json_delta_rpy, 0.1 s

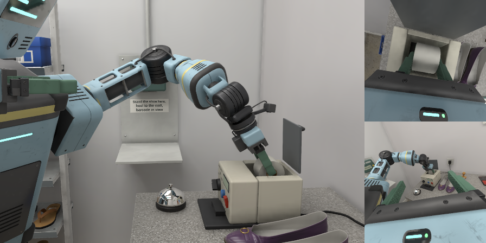R 355 -3 378, 34 94 -7, 94 -34 1, 110. L 563 491 130, 40 29 -87, 58 -82 0, 52. Camera 849 -407 433, -51 84 -19, 85 52 0

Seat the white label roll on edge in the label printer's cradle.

{"left": {"position": {"x": -0.2, "y": -0.3, "z": -7.7}, "grip": 0.38}}
